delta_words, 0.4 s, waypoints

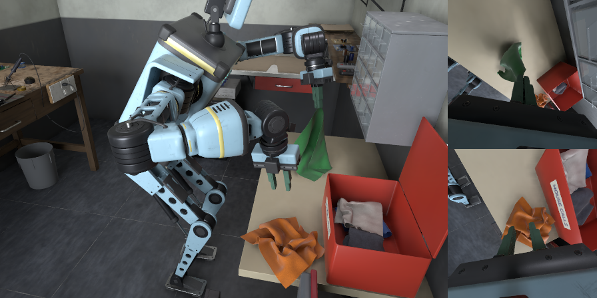R 154 510 718, 23 97 10, 90 -17 -40, 28. L 333 422 1079, 16 95 -27, 46 -32 -83, 1. Base. Camera 672, 0 49 87, 100 0 0

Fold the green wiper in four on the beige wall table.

L open 1 B500500500
